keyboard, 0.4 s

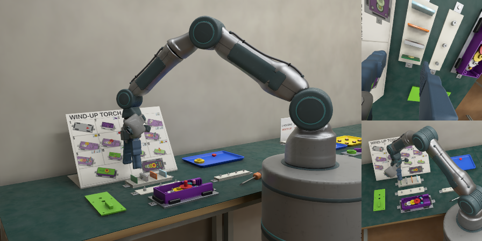R -172 362 1311, 8 99 -12, 53 -14 -84, 75. Base. Camera 1245, 0 15 99, 100 2 0

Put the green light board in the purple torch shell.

> f18 s2 i1 x10
